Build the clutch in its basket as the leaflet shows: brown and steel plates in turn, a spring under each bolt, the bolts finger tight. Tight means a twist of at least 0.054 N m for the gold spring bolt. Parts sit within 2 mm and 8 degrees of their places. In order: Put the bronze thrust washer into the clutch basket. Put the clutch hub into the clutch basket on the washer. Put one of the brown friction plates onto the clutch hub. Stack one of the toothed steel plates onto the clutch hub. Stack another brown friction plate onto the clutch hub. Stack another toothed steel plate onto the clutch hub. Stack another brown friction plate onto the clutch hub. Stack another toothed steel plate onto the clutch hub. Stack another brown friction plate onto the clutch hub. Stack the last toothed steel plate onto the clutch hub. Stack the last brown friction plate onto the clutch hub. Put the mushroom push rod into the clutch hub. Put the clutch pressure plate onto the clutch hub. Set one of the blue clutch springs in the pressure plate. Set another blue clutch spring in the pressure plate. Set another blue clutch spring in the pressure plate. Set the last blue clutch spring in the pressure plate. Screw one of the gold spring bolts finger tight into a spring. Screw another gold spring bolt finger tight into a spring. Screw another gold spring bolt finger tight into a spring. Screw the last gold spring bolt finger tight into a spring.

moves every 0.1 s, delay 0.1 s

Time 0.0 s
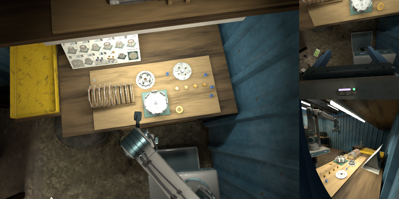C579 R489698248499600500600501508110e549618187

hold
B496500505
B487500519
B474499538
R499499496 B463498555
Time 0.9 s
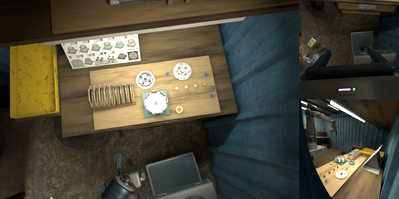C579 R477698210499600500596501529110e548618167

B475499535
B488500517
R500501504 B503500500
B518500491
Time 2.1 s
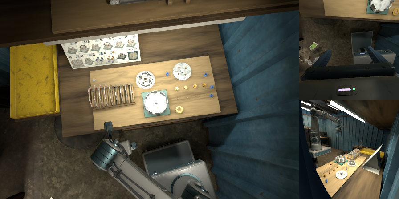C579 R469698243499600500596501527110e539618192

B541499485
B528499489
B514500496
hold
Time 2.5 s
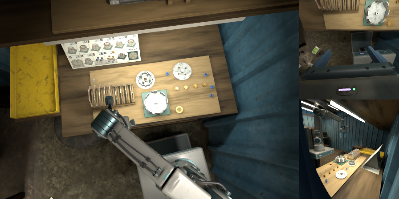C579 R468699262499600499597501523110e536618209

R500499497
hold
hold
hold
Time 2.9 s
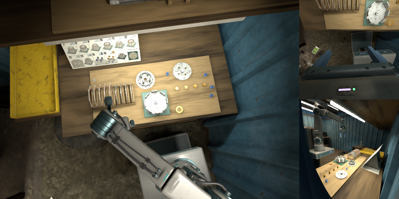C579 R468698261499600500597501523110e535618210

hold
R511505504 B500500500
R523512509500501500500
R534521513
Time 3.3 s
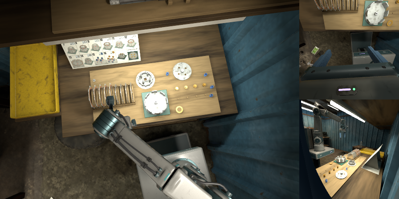C579 R470700262499600500597501523110e536618210

R540528515500501500460
R542533517500501500460
R542535517500502500460
R542536516500502500484
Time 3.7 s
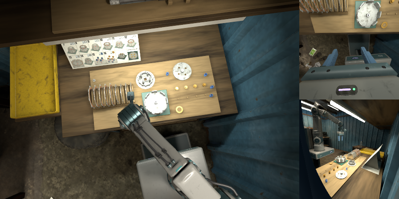C579 R487712269499600500598501521058e540618209

R541536515
R541536515500501499500
R540537516
R539538516500502500500
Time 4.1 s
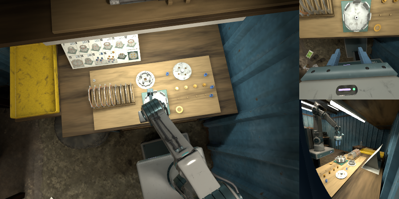C579 R506730276499600499598501519054e537618214

R539538515
R539538515
R539539515501501499500
R538540515501502499500
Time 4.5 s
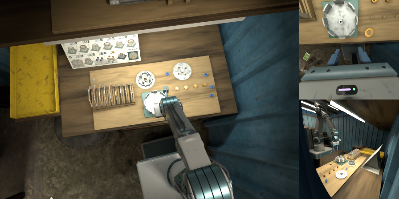C579 R520744282499600499598501517054e532620223

R537540514500502500500
R536540513
R534540513500501500500
R526533510
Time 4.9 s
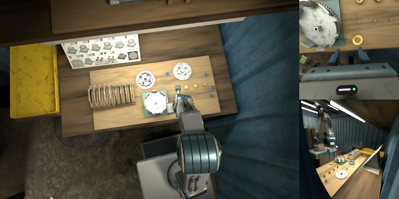C579 R536761288499600499599501515054e529626243

R517524506501501500500
R508512502
R502504501
hold
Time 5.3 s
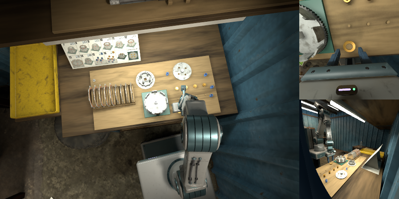C579 R542770290499600500599501514054e533632255

hold
R500506502
R501512504
R500515503
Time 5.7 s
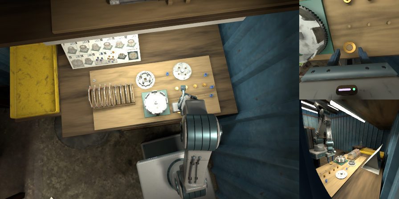C579 R542772291499600500599501514054e533634258

R500513501
R500508499
R500503500
hold
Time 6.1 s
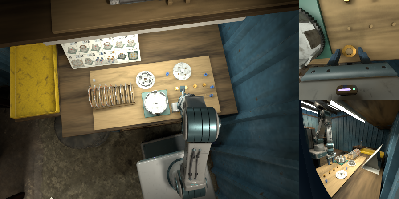C579 R542776292499600500599501514054e534636261

R500499500500500500481
hold
R500500500
hold
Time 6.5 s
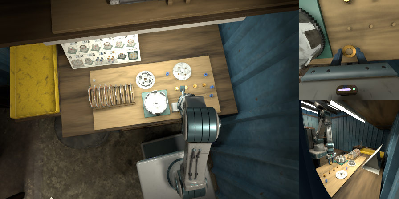C579 R542776292499600500599501514040e534636261

R500498500
R499487500e491492488
R497474501e487485476
R487463503e485481466
R476459506500500499500e484481463
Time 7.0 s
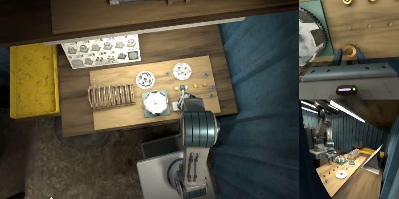C579 R541771292499600500599501514040e531633256

R462467509e481488471
R452480512
R448495514
R448503513
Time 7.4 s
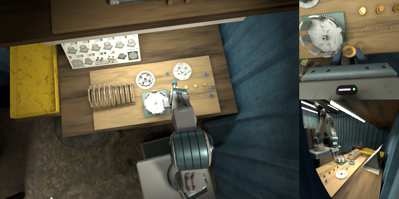C579 R527757295500600500599500514040e524628244

R458507509
R471507507
R486505504
R495501501
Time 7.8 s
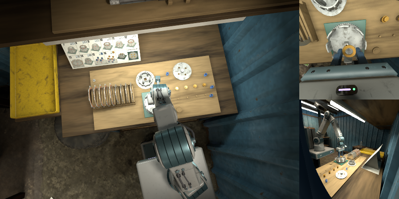C579 R509759299500600500599500514040e515631247

hold
hold
R501509502
R500517503
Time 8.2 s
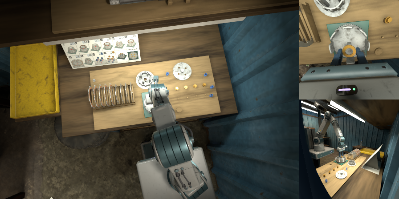C579 R508759299499600500599501514040e514631247

R500521503
R500520501
R501517499
R500514499
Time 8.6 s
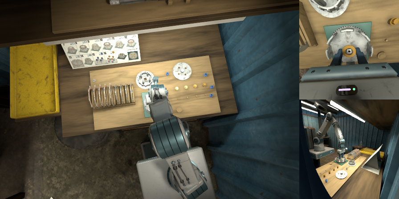C579 R508767300500600500599500514040e512636253

R500508500
R500503500499500500500
hold
hold
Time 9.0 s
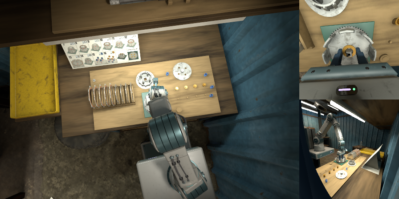C579 R508771300500600500599500514040e512638256

R500500500500500500512
hold
hold
hold
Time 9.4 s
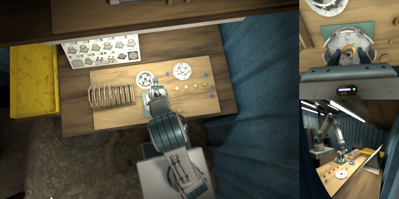C579 R508771300500600499599501514052e512638256

R500498500
R500488500
R500477502500501500500
R496472512501507500500
R490475524501514500500
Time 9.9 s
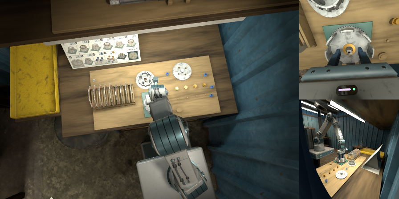C579 R508766301499600499599501513052e513635253

R485483534500518500500
R484490539500519500528
R484495541500519500500
R483498541500519500500
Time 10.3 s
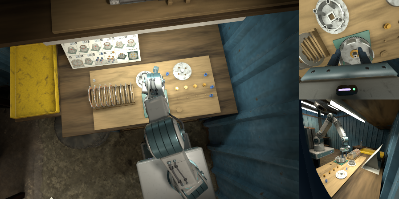C579 R502758313499600500599501490060e509637253

R483500541501518500500e480524519
R484501540501517500500
R487501532501514500500
R491500522501510500500
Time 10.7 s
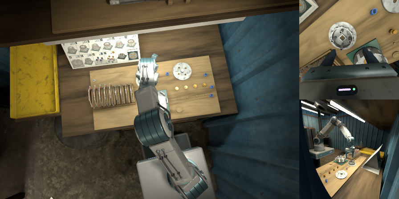C579 R495758331499600500593501464080e501647261

R496500510500505501500
R499500503
R500500500500500500500
R500500500
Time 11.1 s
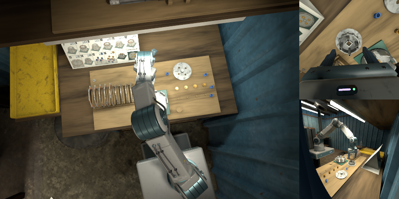C579 R493758336499600500589501455080e499651264

hold
R501502500
R500511500
R498520500
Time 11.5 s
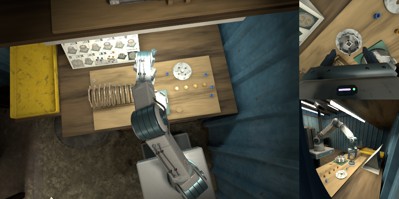C579 R493758337499600500589501455080e499651264

R498524500
R500521500
R501513499
hold
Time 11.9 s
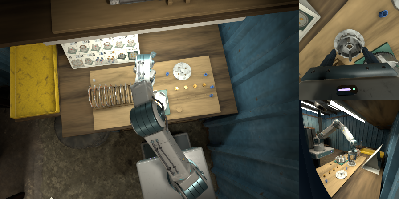C579 R492767337499600500590501455080e498655267

hold
R500499500501500500478
hold
hold
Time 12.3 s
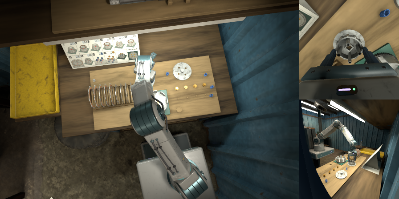C579 R492768336499600501589501455075e497656268

hold
R500498501
R500488500500501500500
R500475499500502500500
R502461496500503500500
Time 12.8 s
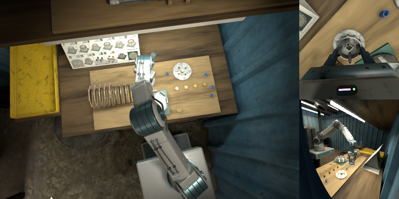C579 R492767337499600501589501455066e498655267

R506453491500504500500
R512456481500505500500
R518465470500506500500
R523481461500506500500
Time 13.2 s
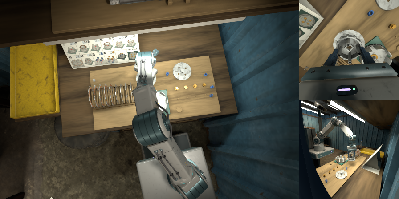C579 R495750332499600501587501450066e501644258

R526495457500505500500
R526506456499505500500
R525509458499505500500e511486480
R520507467499504500500
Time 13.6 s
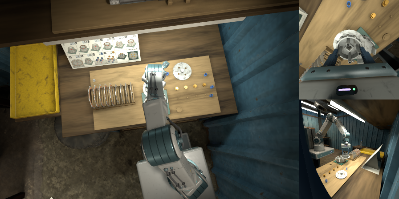C579 R505746315499600501582502443066e508633246

R514503477500503500500
R507501489
R502500496
hold
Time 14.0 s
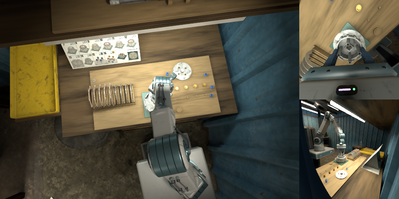C579 R511749305499600501579502439066e511630241

hold
R496501495
R492503491
R490503489
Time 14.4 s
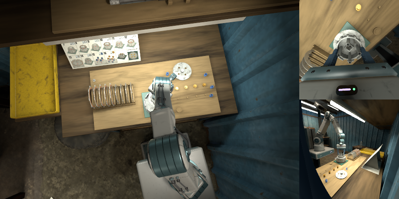C579 R511749304499600501580502439066e511630241

R492503491
R496506495
R499509498
R500514499
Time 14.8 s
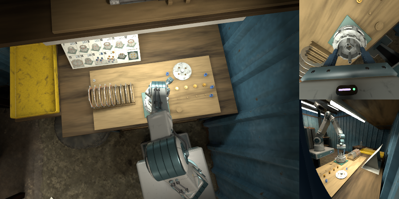C579 R508752300499600501580502439066e510630240

R500518499
R500519500
R500517500
R500510500
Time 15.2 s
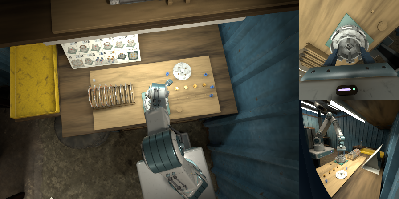C579 R508758300499600501579501439066e508633244

R500503500500500500500
hold
hold
R500500500500500500512
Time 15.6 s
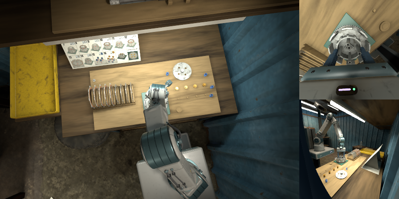C579 R508761300499600501580501439066e507634246

hold
hold
hold
R500494500
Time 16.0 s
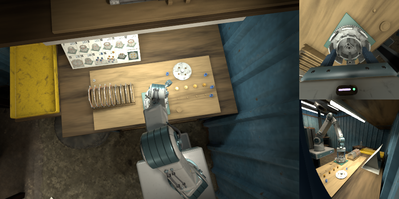C579 R507761300499600501580501439078e507634246

R500483500
R494474501502497499500
R484471502505491498500
R473475503507486498500
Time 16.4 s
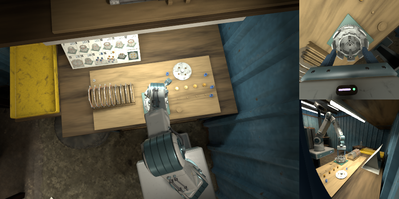C579 R506754300500600503581502442078e508631241

R466481504508484498500
R462486504508483498460
R460489504508483498460
R460491503509483498460
